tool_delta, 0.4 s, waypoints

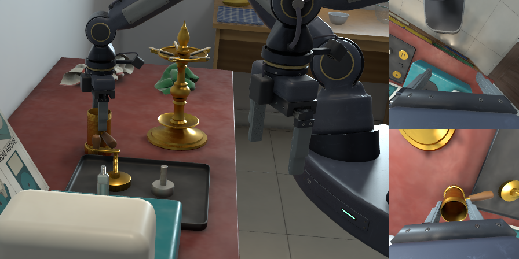R -186 573 1438, 0 100 0, 32 0 -95, 56. L 144 376 873, 0 100 0, 39 0 -92, 110. Base. Camera 656, 3 37 93, 100 -7 0

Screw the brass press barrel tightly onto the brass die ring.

R500502504500500599490 L500500500500500500500 B500500500
